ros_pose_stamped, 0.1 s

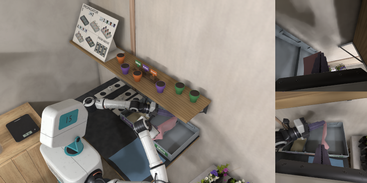R 490 -219 1074, 64 14 -75, -8 -97 -25, 2. L 676 -219 1038, 60 -76 -27, -2 -35 94, 2. Base. Camera -229 -747 2153, 55 51 -66, 68 -74 -1
right_pose: {position: {x: 0.4901, y: -0.2194, z: 1.0739}, orientation: {x: -0.932, y: 0.083, z: -0.336, w: 0.103}}
right_gripper: {position: 0.0022}
left_pose: {position: {x: 0.6762, y: -0.2194, z: 1.0379}, orientation: {x: 0.778, y: 0.171, z: 0.263, w: 0.544}}
left_gripper: {position: 0.0022}
base: {forward: 0.0000, left: 0.0000, turn_left: 0.000}

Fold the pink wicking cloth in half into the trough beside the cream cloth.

right_pose: {position: {x: 0.5229, y: -0.2256, z: 1.0728}, orientation: {x: -0.930, y: 0.078, z: -0.345, w: 0.095}}
right_gripper: {position: 0.0039}
left_pose: {position: {x: 0.7099, y: -0.2252, z: 1.0329}, orientation: {x: 0.780, y: 0.166, z: 0.269, w: 0.541}}
left_gripper: {position: 0.0029}
